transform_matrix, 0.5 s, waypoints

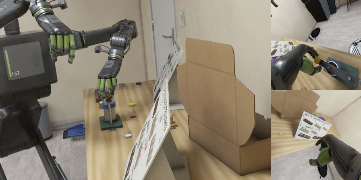R 583 -58 352, -1 -11 -99, 97 22 -3, 39, tips 15 10 125, 15 83 125, 6 44 74, -10 41 66, -22 39 59. L 409 204 143, 0 1 -100, -38 92 0, 36, tips 15 -21 125, 24 -73 125, 7 -72 125, -10 -41 63, -21 -39 59. Base. Camera 1622 -567 525, -77 58 -25, 62 78 -10
right matrix: -0.223 0.975 -0.006 0.583 0.970 0.221 -0.105 -0.058 -0.101 -0.030 -0.994 0.352; gripper: 0.039; thumb: 0.015 0.010 0.125; index: 0.015 0.083 0.125; middle: 0.006 0.044 0.074; ring: -0.010 0.041 0.066; little: -0.022 0.039 0.059
left matrix: -0.925 -0.380 0.004 0.409 -0.380 0.925 0.007 0.204 -0.006 0.005 -1.000 0.143; gripper: 0.036; thumb: 0.015 -0.021 0.125; index: 0.024 -0.073 0.125; middle: 0.007 -0.072 0.125; ring: -0.010 -0.041 0.063; little: -0.021 -0.039 0.059
base: 0.000 0.000 0.000

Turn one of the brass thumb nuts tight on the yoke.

right matrix: -0.222 0.975 -0.007 0.583 0.970 0.221 -0.104 -0.058 -0.100 -0.030 -0.995 0.351; index: 0.015 0.084 0.125; little: -0.021 0.039 0.059
left matrix: -0.403 -0.915 0.001 0.408 -0.915 0.403 -0.003 0.203 0.003 -0.002 -1.000 0.143; ring: -0.010 -0.041 0.065; little: -0.021 -0.040 0.059
